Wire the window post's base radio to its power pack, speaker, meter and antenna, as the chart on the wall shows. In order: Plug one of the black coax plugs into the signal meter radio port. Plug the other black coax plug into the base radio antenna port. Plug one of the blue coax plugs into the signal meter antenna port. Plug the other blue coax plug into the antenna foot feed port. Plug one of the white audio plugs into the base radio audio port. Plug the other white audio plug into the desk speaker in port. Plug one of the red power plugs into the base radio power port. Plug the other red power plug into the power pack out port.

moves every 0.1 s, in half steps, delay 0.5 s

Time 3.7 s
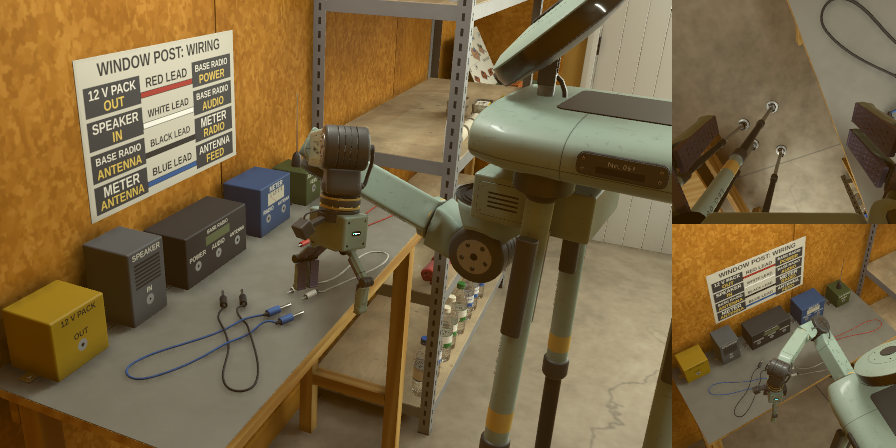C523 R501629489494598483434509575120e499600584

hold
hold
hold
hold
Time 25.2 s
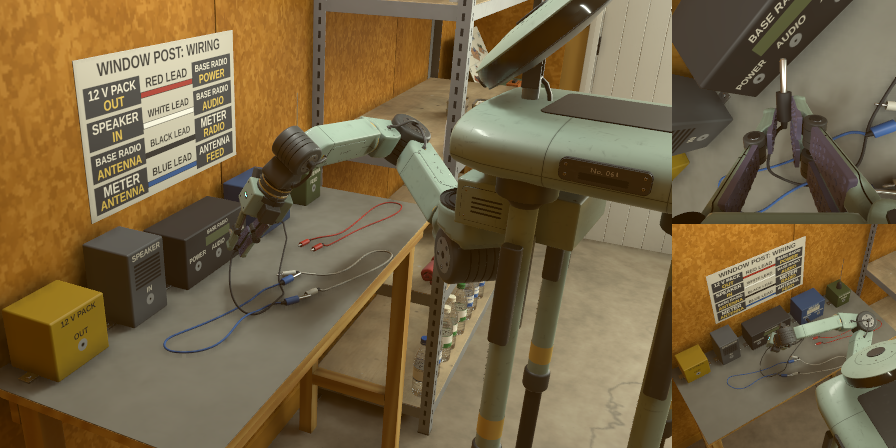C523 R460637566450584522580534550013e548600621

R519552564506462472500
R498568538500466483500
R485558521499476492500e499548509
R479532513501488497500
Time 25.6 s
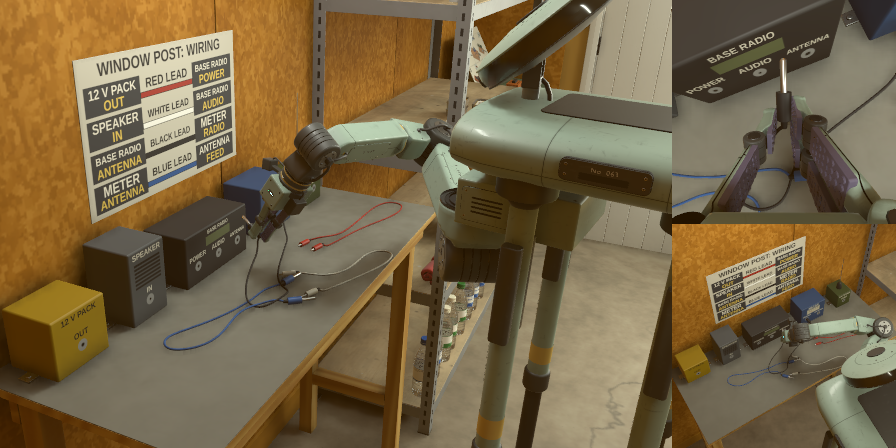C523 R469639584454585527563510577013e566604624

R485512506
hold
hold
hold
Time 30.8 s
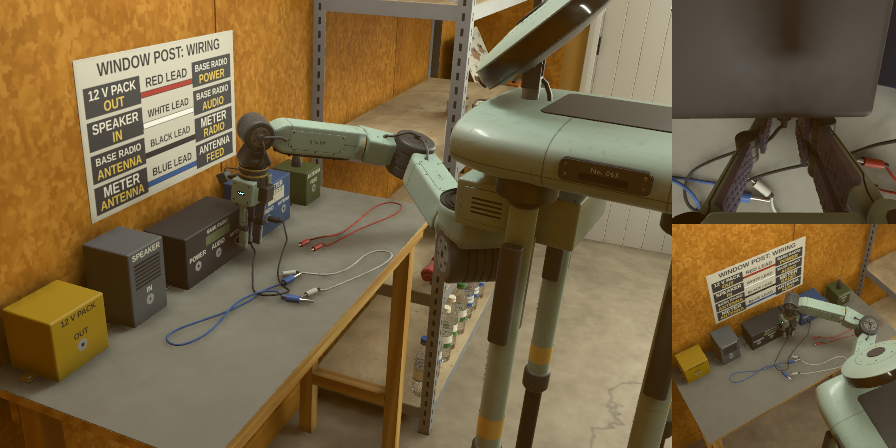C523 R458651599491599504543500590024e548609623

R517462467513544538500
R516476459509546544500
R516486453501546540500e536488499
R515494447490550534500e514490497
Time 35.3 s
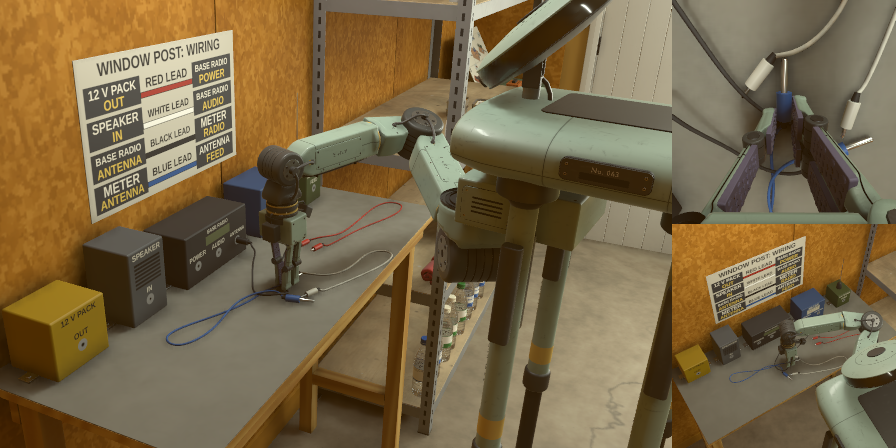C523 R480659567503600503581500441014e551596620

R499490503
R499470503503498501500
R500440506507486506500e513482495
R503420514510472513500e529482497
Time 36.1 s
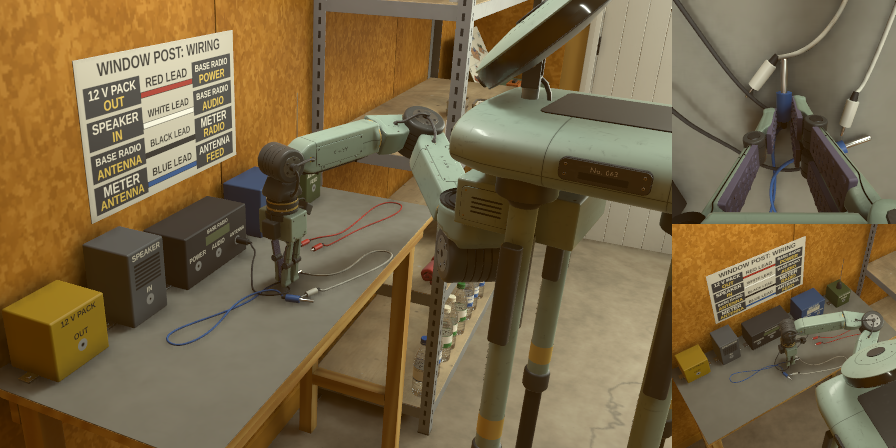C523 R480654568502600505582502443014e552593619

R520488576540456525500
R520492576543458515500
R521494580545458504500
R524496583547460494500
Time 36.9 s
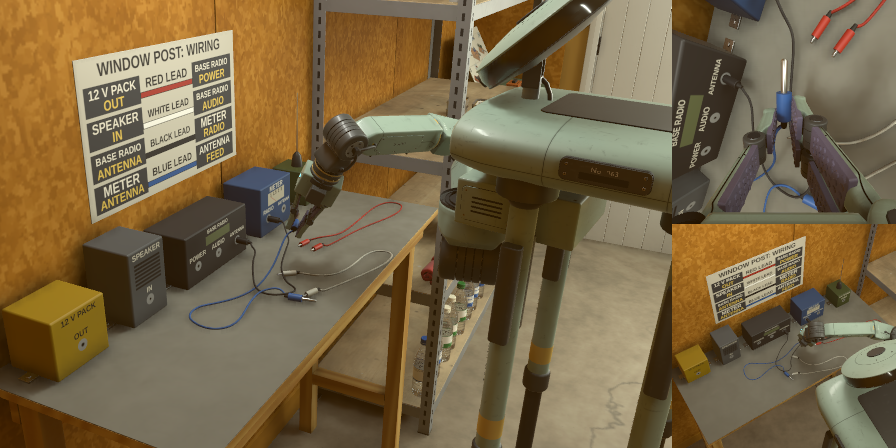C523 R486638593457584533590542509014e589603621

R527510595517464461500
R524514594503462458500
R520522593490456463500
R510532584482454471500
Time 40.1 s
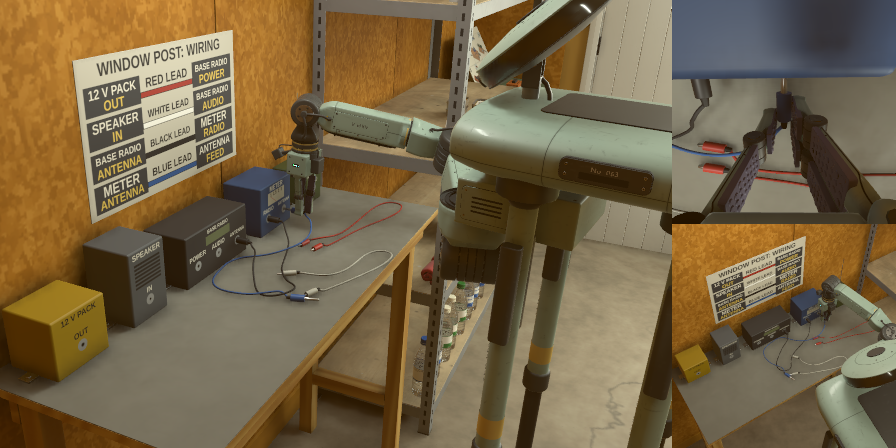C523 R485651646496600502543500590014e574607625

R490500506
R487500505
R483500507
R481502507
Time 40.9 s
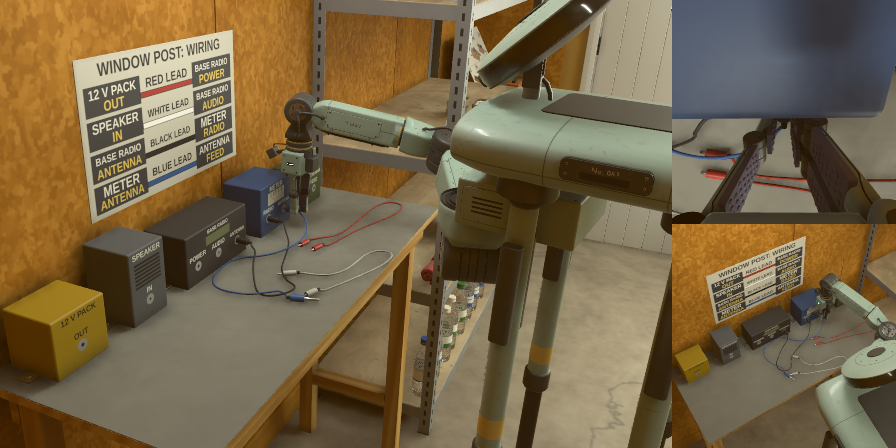C523 R482651648497600501543500590014e569607625

hold
R496500501
R504500499
hold
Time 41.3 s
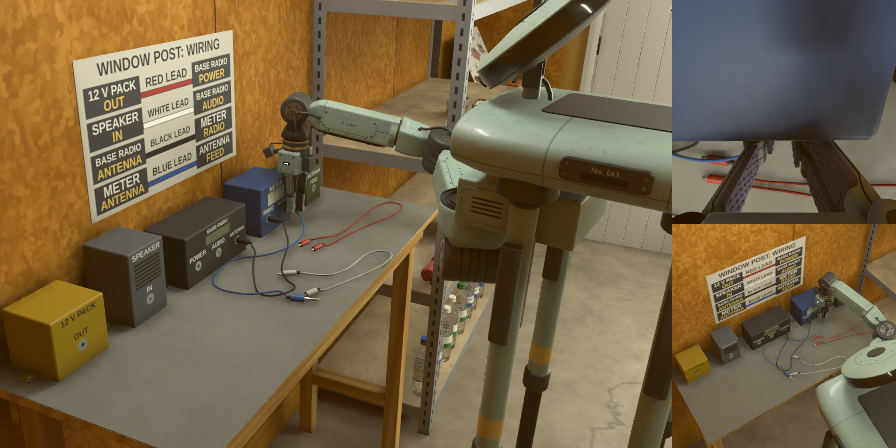C523 R480651649497600501543501590014e567607625

hold
R501500497500500500510
hold
hold
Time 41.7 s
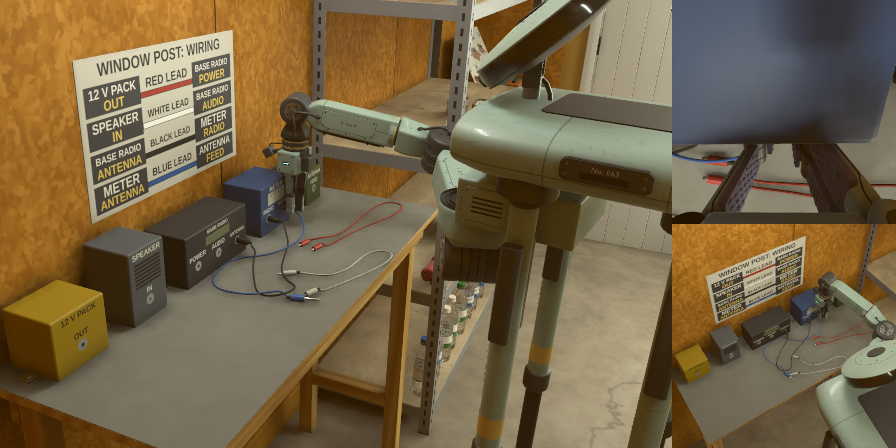C523 R480651649496600502543500590014e568607625

hold
R503498501
R506486498
R509470494500498500500
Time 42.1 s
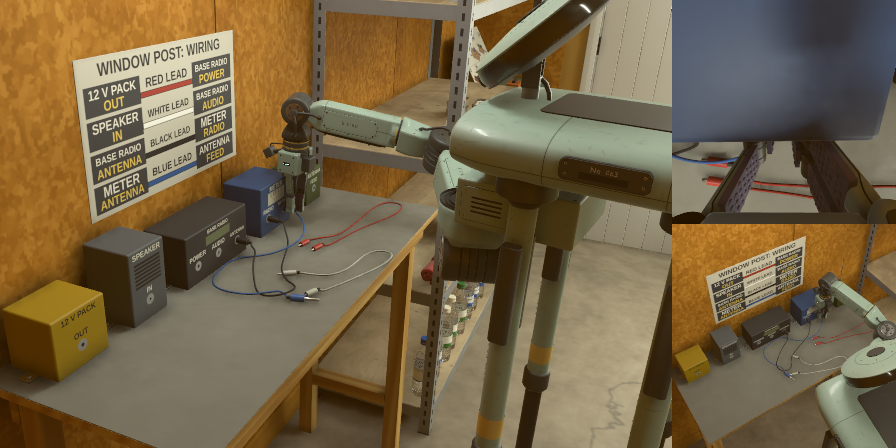C523 R480651648496600502543500590018e569607625

R514446486506486504500
R517432472513470510500
R512440454524458516500e559488492
R503460443537450522500
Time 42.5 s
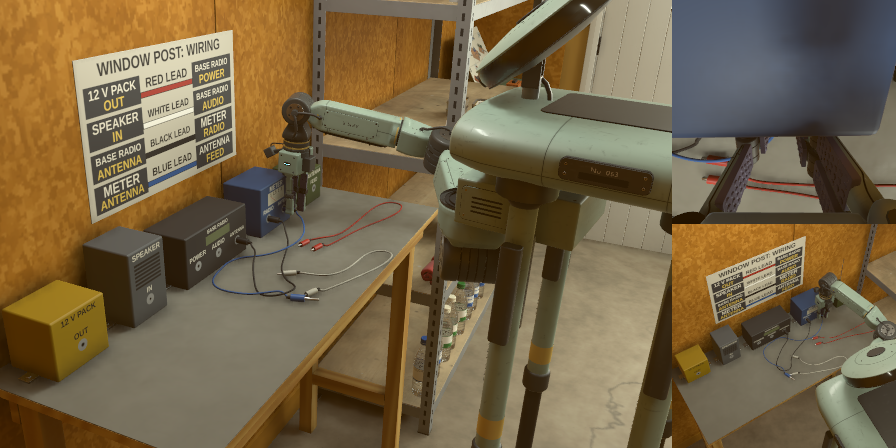C523 R481650648496600502543500590024e569606625

R497478439546448525500
R493486440548450524500
R491490439552450522500
R490492437557450518500
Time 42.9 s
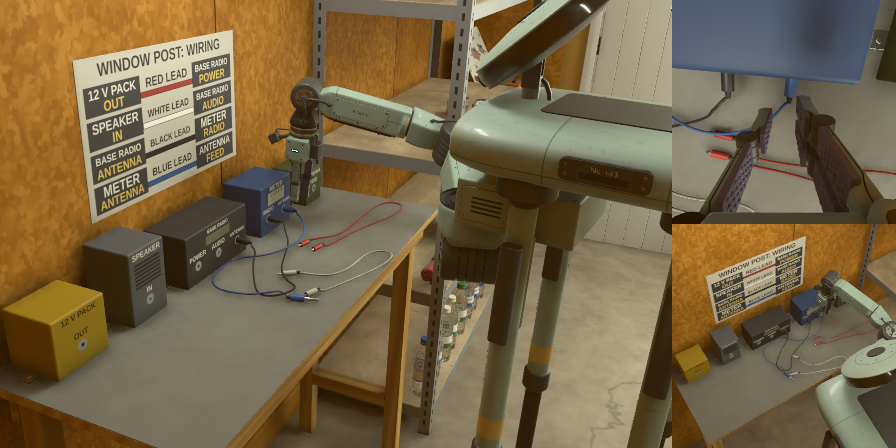C523 R483638642487599510526493596024e577602623

R492494436556452512500
R491496435555452504500
R490498431552448495500
R490498426547446483500
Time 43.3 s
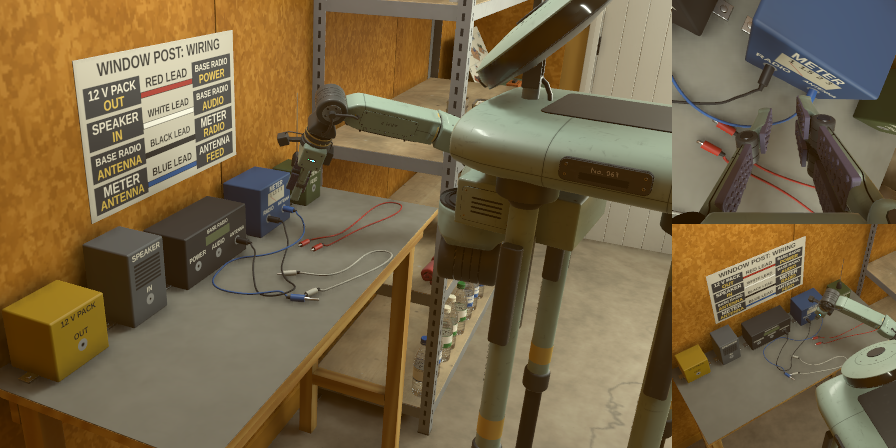C523 R482634629462586535493459591024e592604621

R491500428542446475500
R490502426538444470500
R488504427538444470500
R489504429538442470500e473494507
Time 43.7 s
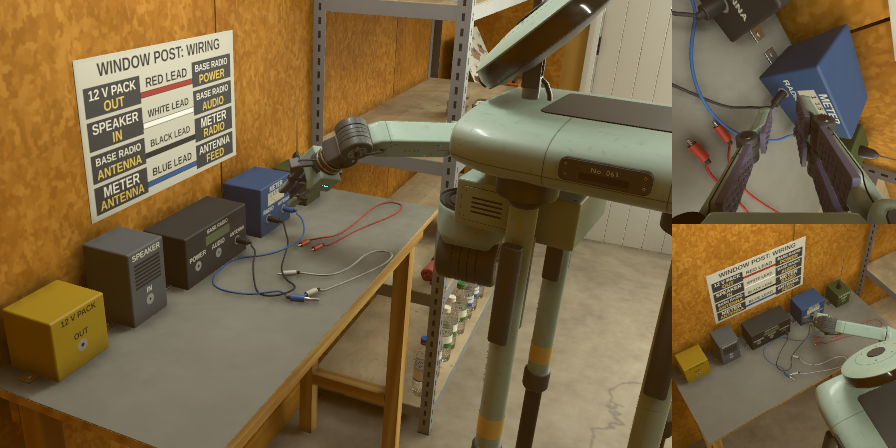C523 R481633615443566549466426559024e599603618

R489504429532442468500e464510517
R490506433528442463500e461496511
R494506436522440457500e456482503
R493506438511442452500e436506517
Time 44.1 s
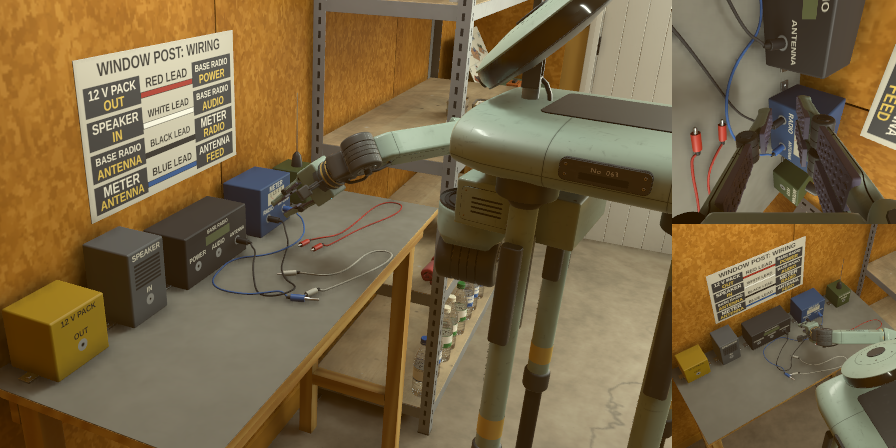C523 R479633599436563544436425514024e597596617

R494506442502444450500e418516522
R495508444498442445500e411504514
R496508448493444445500e406492503
R496508448491446445500e398492498
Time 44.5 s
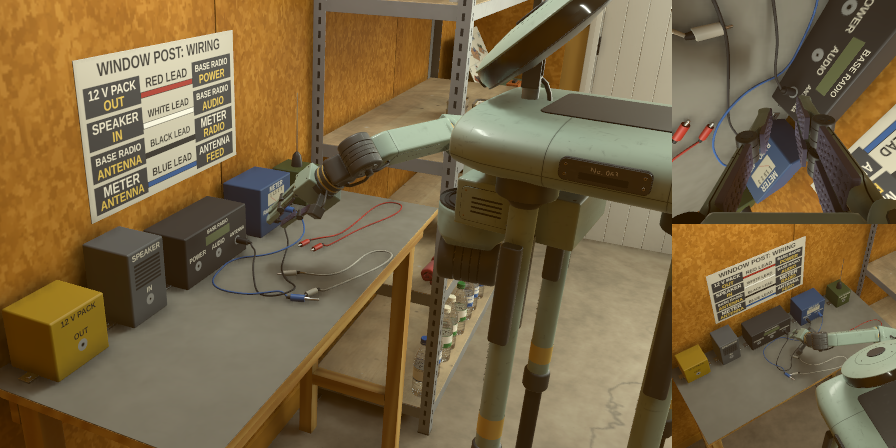C523 R477634584438572531422447468024e588594619

R496508448489448446500
R498510447489448444500
R498514445489448444500
R498518445488448449500e383502465
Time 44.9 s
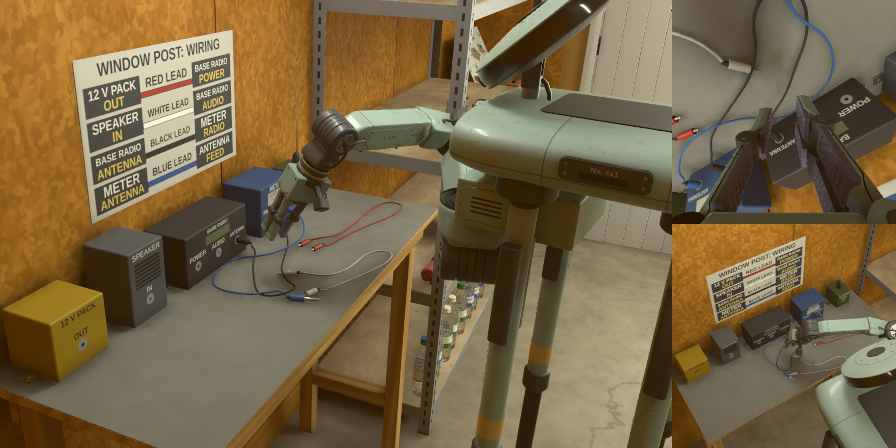C523 R476635572463592508428476435024e570596621

R497532449490448452500e393510463
R498544462493454462500
R500544478497468477500
R500534494499482492500
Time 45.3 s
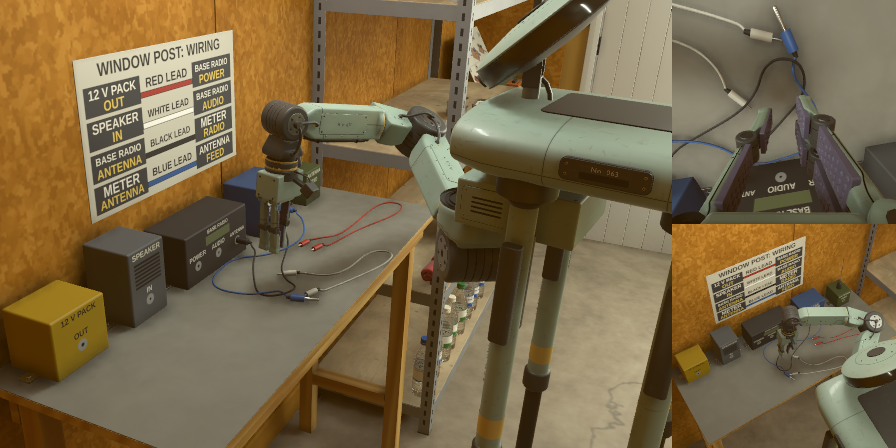C523 R476638561502600493452495412024e545595618

R502518499499492498500
R501506502
hold
hold
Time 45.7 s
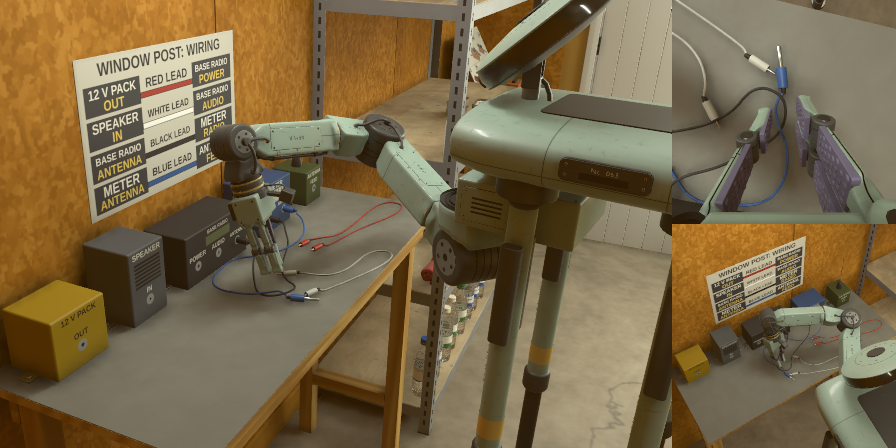C523 R475646553533594494483500402024e526599611

R506502498501500504500
R512504497500500506500
R525506497501500513500
R533510496504498520500
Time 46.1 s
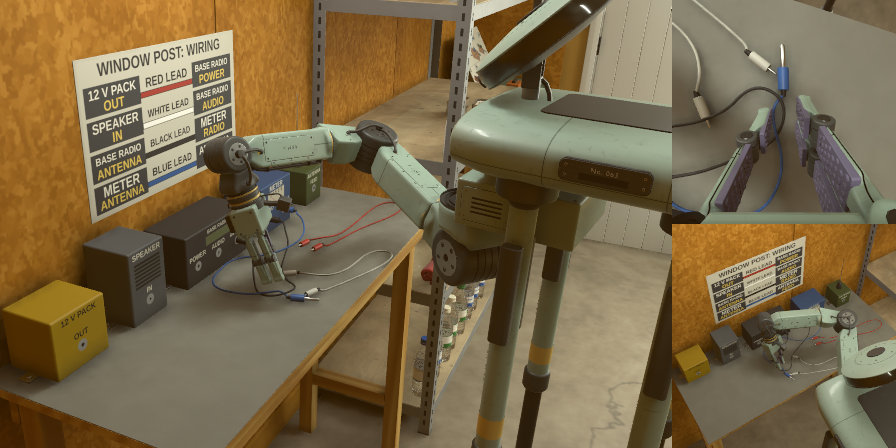C523 R475648553534594495486500401024e525601612

R536520494504498526500
R531528496504498526500
R519536499502498521500
R506538498501500513500e520512512
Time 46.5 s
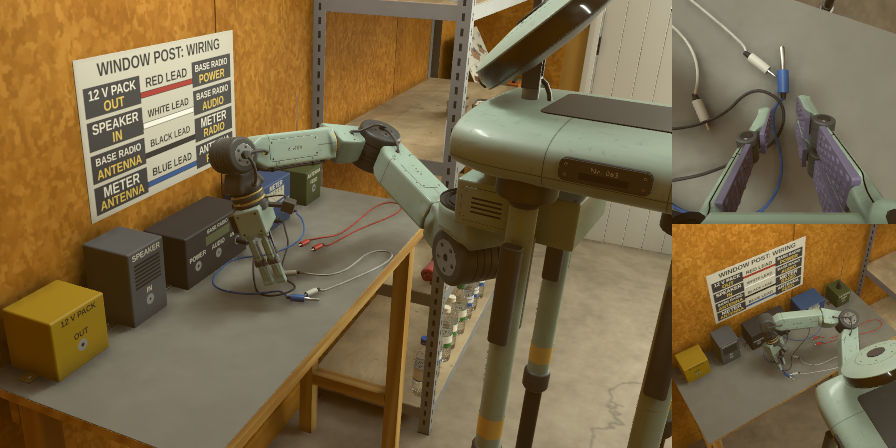C523 R478649552529596495486499401024e529601613

R500532500500500504500
R498520501
R500510500
hold
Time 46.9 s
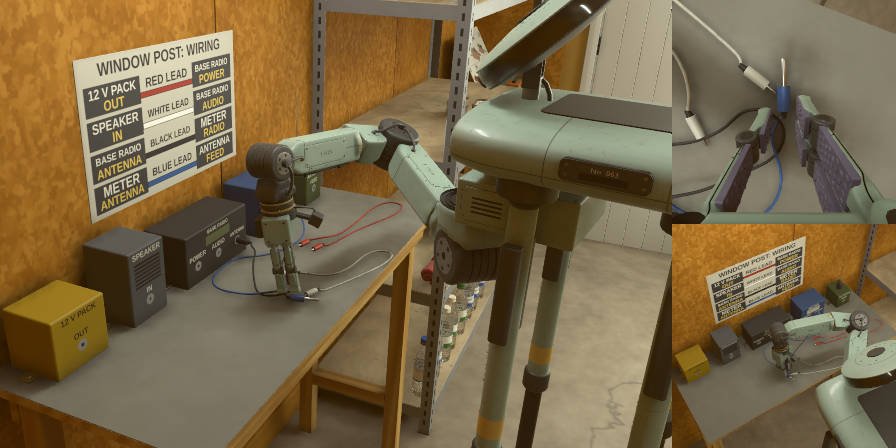C523 R484655552511599499488500401024e539602618

R500504500500500500476
hold
hold
hold
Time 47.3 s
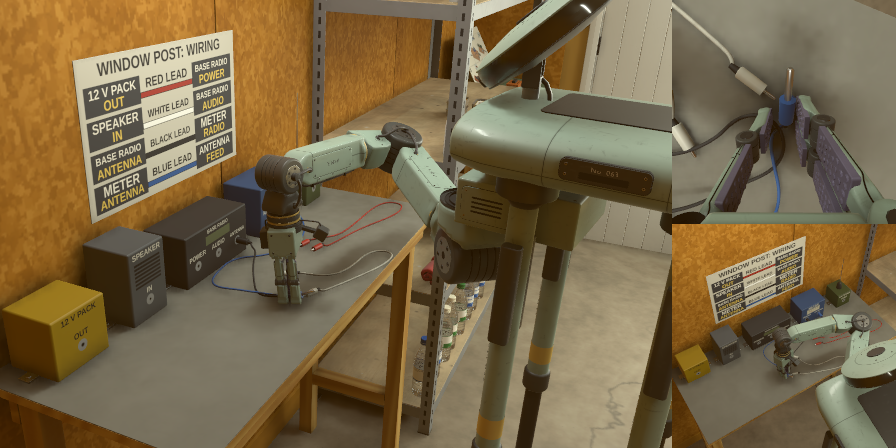C523 R484659551509600499488500401024e540604619

hold
hold
hold
hold
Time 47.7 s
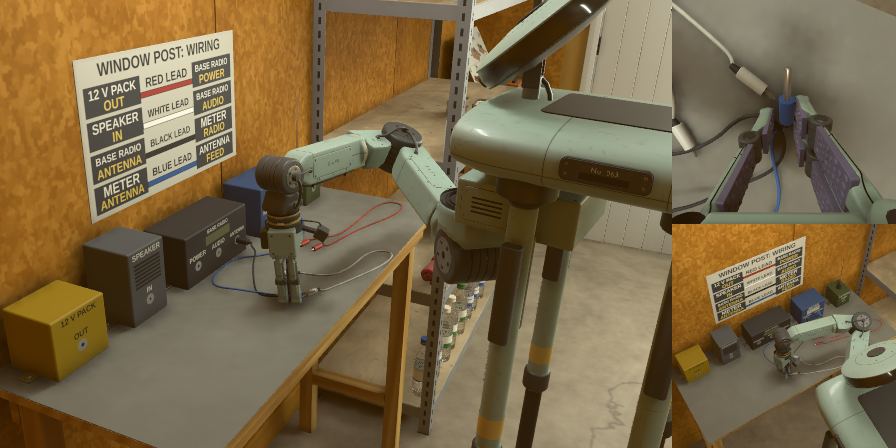C523 R484659552509600499488500401016e540604619

hold
hold
R499494496
R500486494
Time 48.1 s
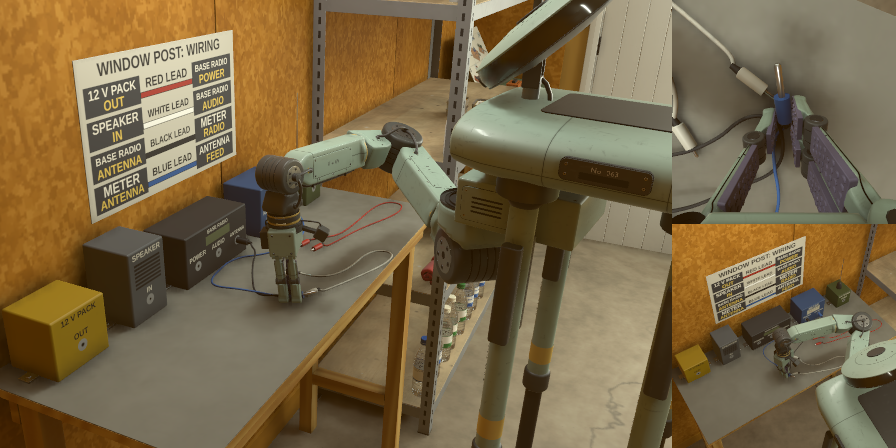C523 R485659552509600499488500401014e540604619

R509486490
R520488486
R529496482
R535504480
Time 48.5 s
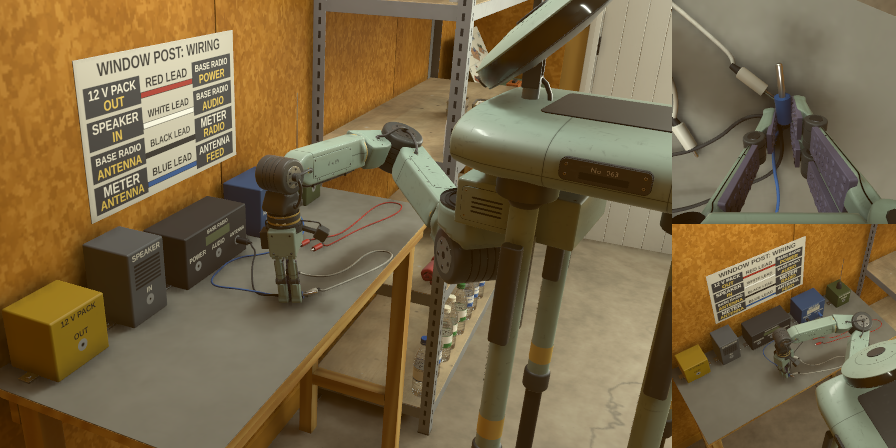C523 R484658551509600499488500401013e540603619

R530512484
R521514487
R511512489
hold
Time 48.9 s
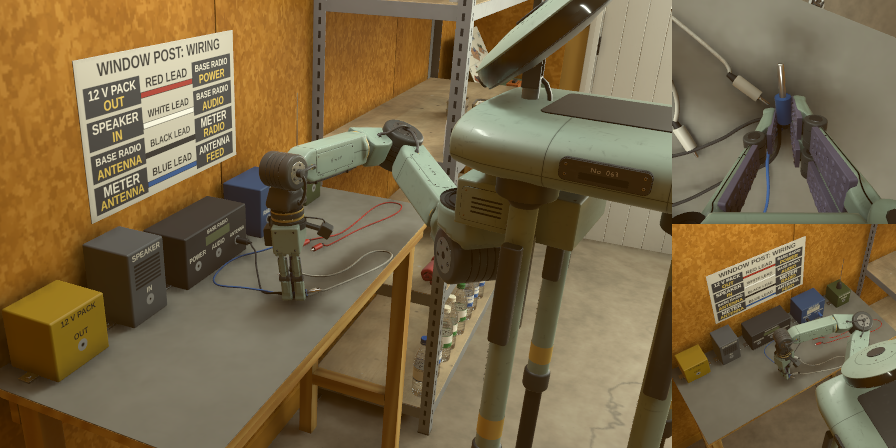C523 R488656549509600499488500401013e540602619

hold
hold
R499502503
R496502512495500498510
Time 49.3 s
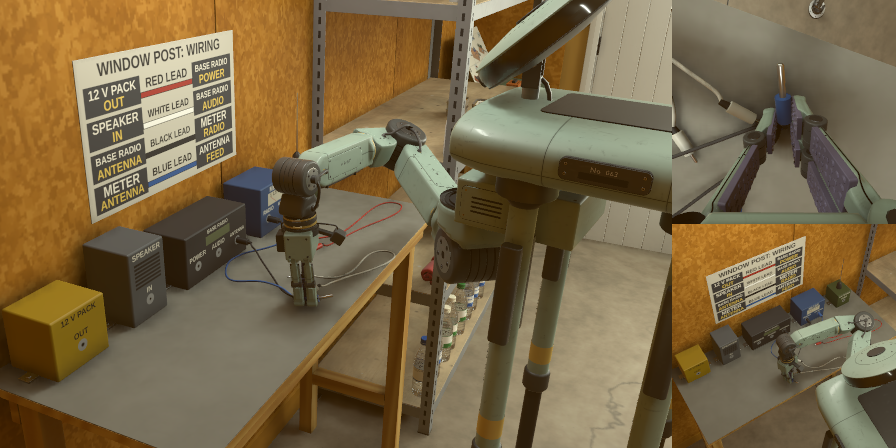C523 R493659547508600500488501401013e541602619

R496502510497500499508
hold
hold
R503500501
R511500500
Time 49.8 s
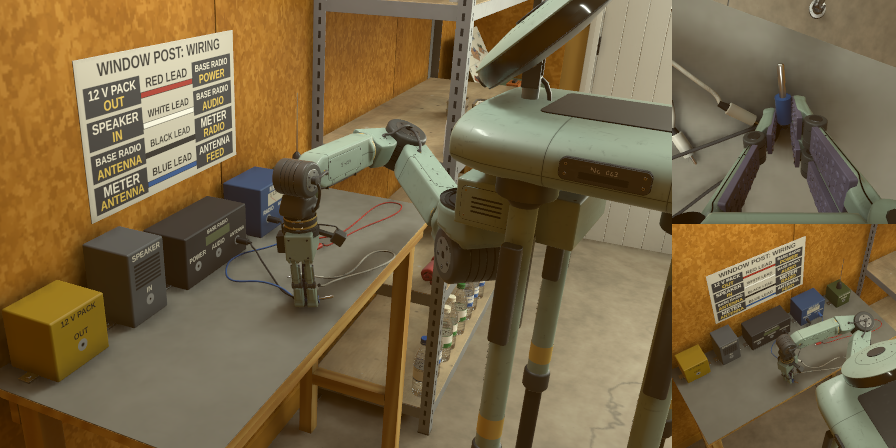C523 R492659548509600500488501401013e543603620

R518500497
R514500497
hold
hold
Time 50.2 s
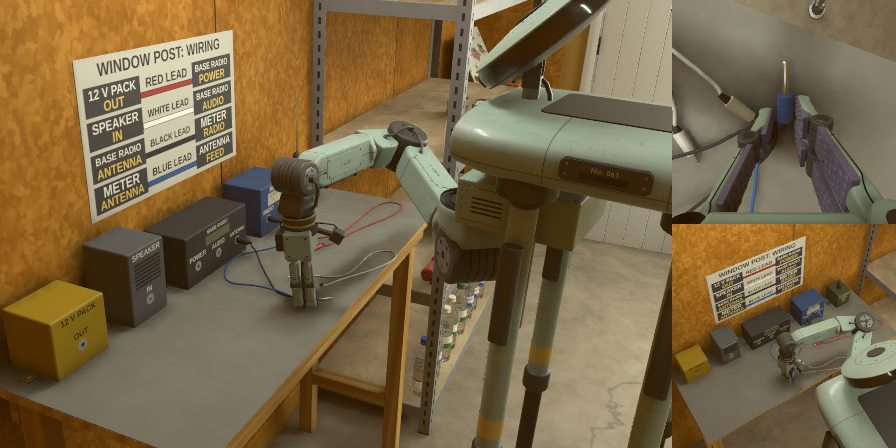C523 R492659549509600499488500401022e543603620

hold
hold
hold
hold
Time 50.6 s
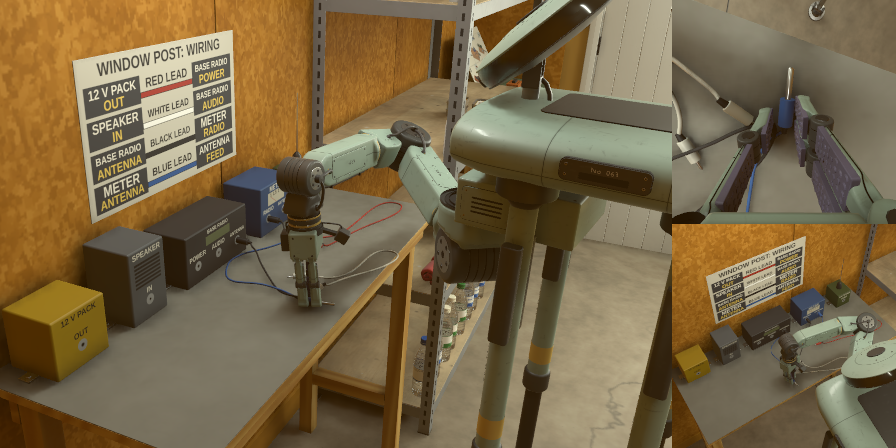C523 R495658549509600499488500401022e544603621

hold
hold
hold
hold
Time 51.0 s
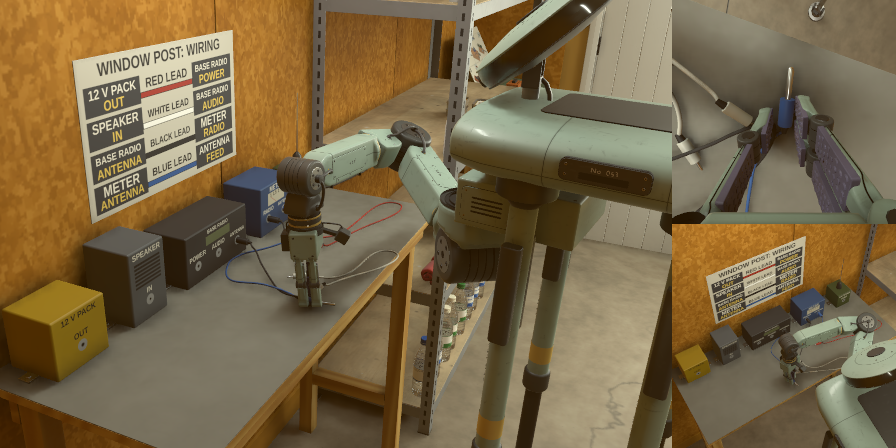C523 R495659549509600499488500401022e544603621

hold
hold
hold
R500494500500500500503
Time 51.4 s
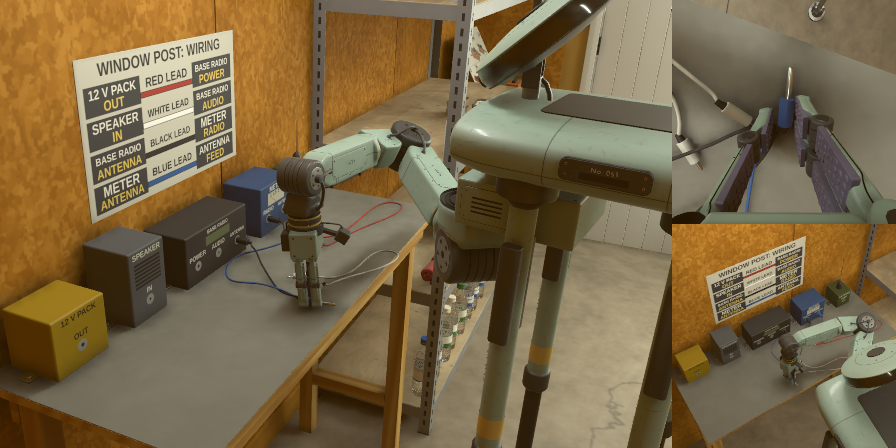C523 R495659549509600499488500401022e544603621

R500488500
R504490499497510499500
R505496496497518499500
R503498497500514500500
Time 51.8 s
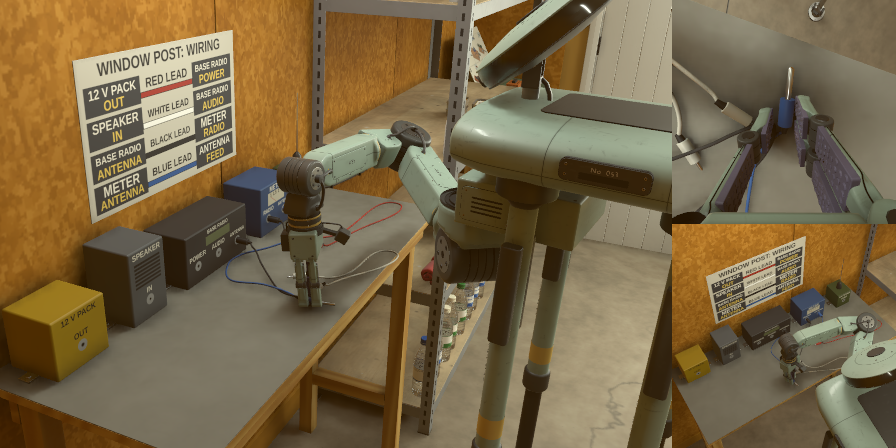C523 R495659549509600499488500401022e544603621

hold
hold
hold
R500508500500506500500e504494499
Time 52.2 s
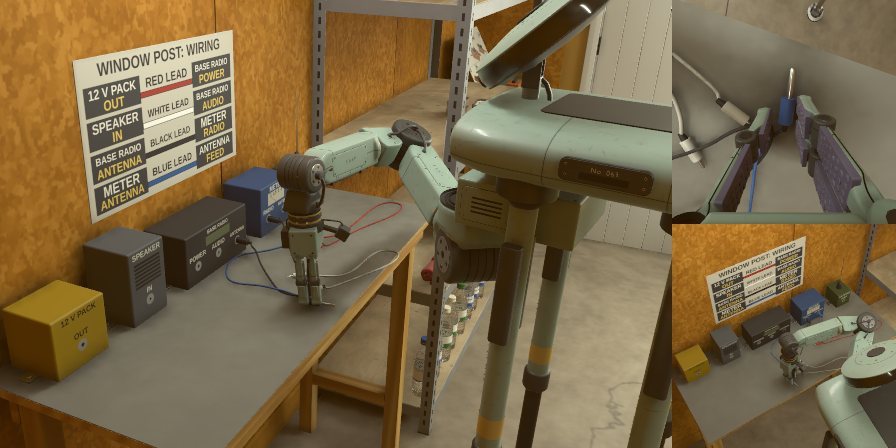C523 R495657548509600498483499401025e545602621

R499514498500510500500
R499514498
R499510498
R500506500
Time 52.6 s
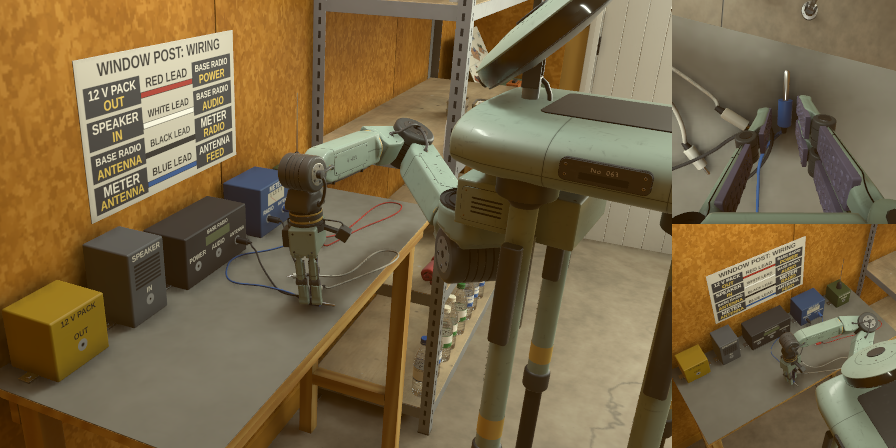C523 R495657548509600498479500402025e546602620

hold
R500502500500500500475
hold
hold
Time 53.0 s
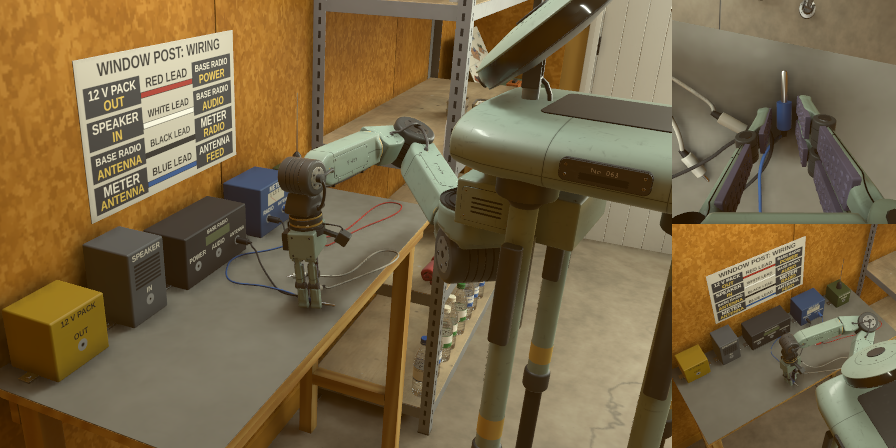C523 R495659548509600497475500403025e546601620

hold
hold
hold
hold
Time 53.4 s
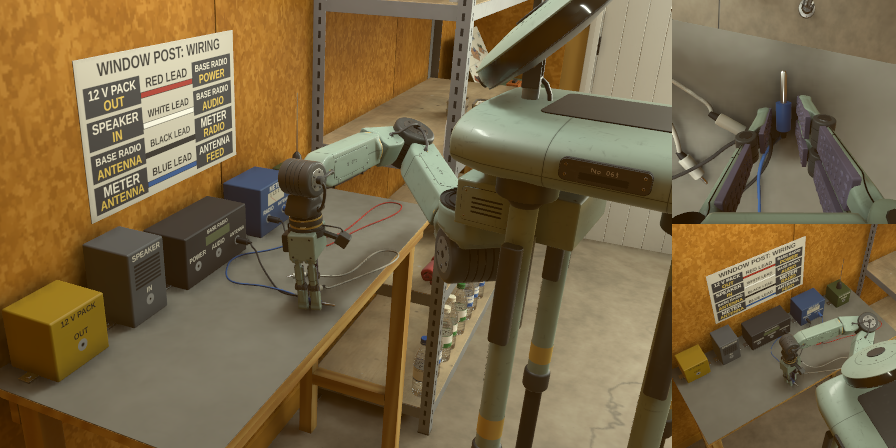C523 R495659547509600497475499403021e546601620

hold
hold
hold
R498486501
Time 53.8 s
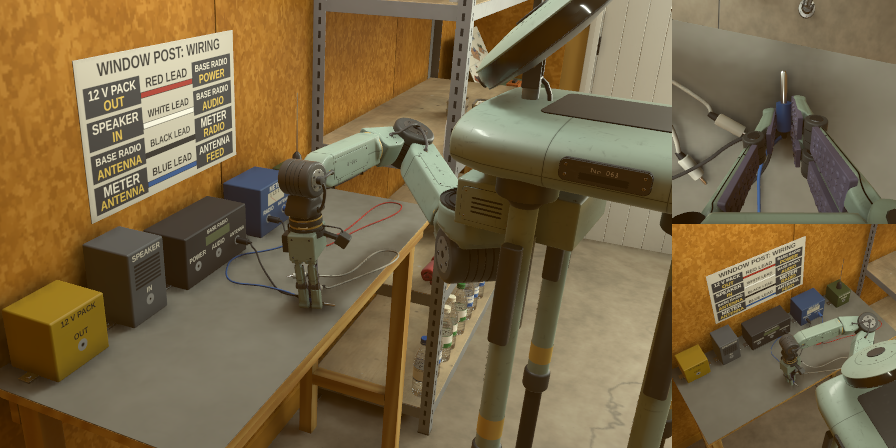C523 R495659547509600497475500403014e546601620

R496470501500504500500
R494456500499522496500
R491452499496544491500
R486454497494564490500e510474494
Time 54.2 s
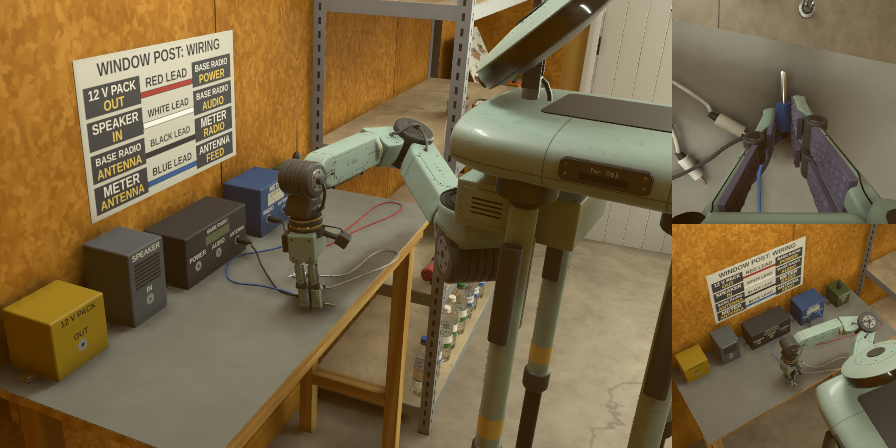C523 R495659548509600497475500403014e546601620

R480458497491576493500e511494500
R474462500491578499500e519498503
R468466500491580504500e518508508
R463470500490580508500e526502507
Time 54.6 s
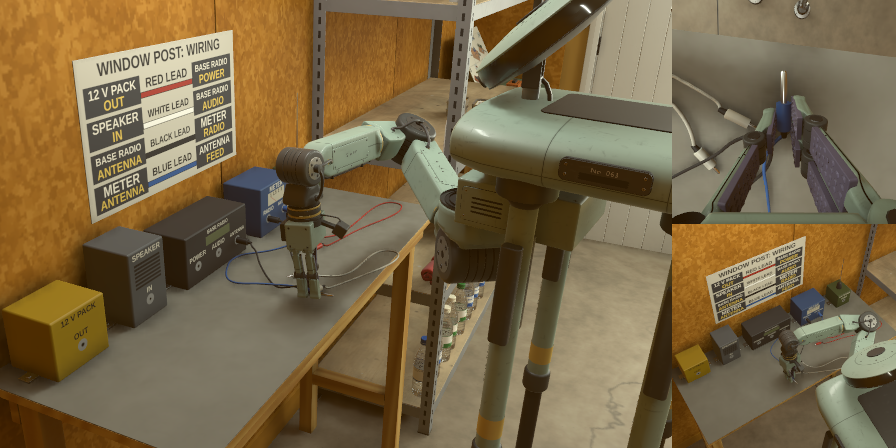C523 R494651548511599495460500409014e547597619

R459474499489578515500e529506508
R458478502491578521500e533506508
R456480503491576525500
R453482506490576530500e538498504
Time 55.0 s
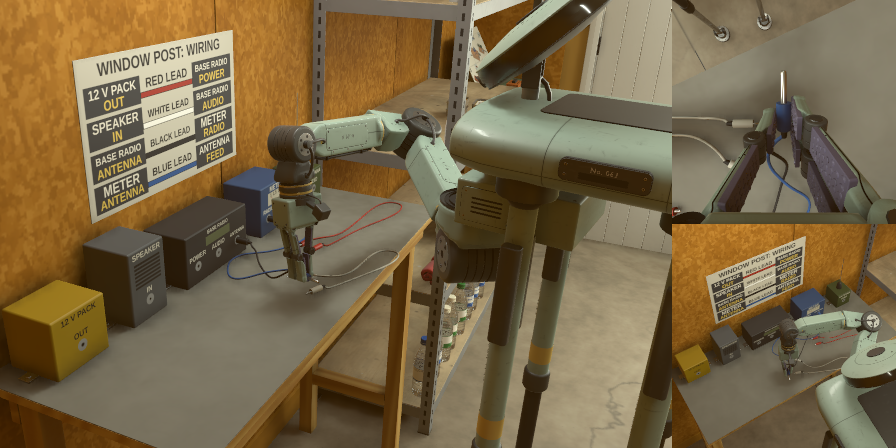C523 R489643547506598483416496446014e550596619

R454482510490574534500e536502505
R453486512487570537500e541492501
R454488514486568540500e527502504
R454492518483566543500e519510505
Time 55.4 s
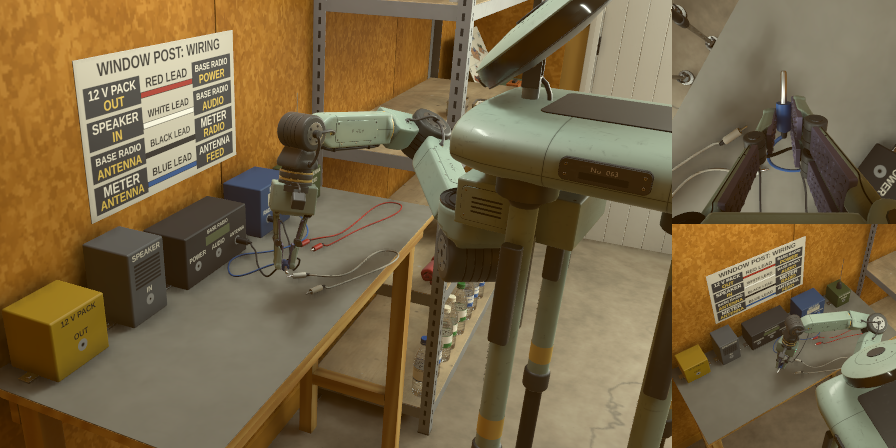C523 R479638547481596479402481500014e557596621

R453494523479564545500e514500499
R451496533477564539500e489514504
R451496545475566534500e466528507
R464500566469566525500
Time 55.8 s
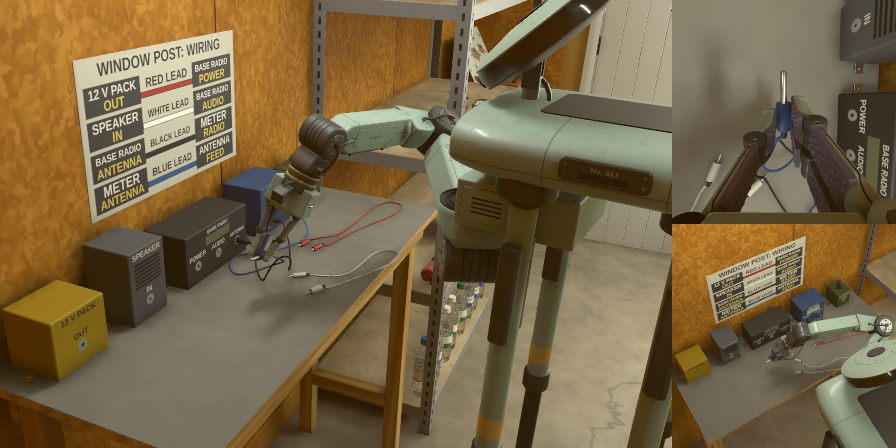C523 R469635550448585489424460551014e563595621

R486500585467564520500
R513500598467562515500
R531500606470558512500
R544502610474552510500
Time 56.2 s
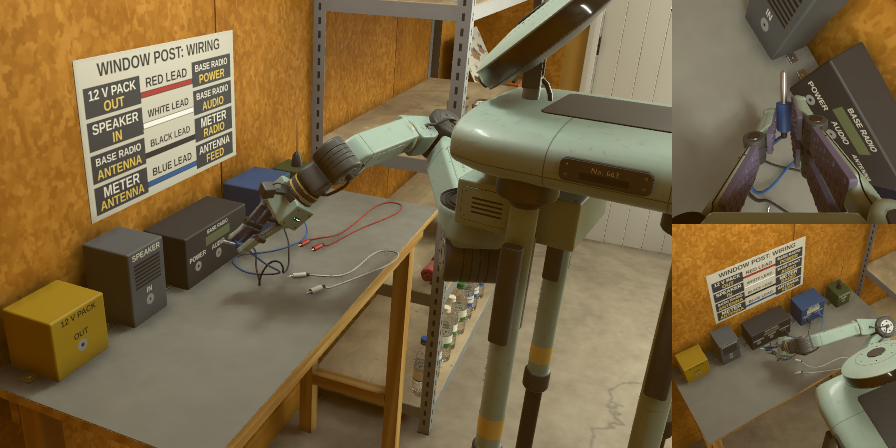C523 R459634557425566508470457585014e562599622

R553502612478550509500e587514498
R558504613483544505500e591506490
R558504613486540503500
R558508613489532500500
